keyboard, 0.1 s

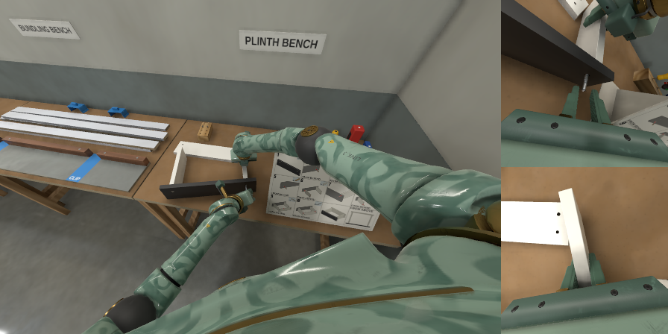R -33 623 536, -4 92 39, 100 0 10, 18. L -14 611 356, 32 63 71, 85 -51 7, 22. Base. Head -20 51. Camera 674, 0 78 63, 100 0 0

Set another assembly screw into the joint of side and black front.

R> f1 z32 L> r2 s7
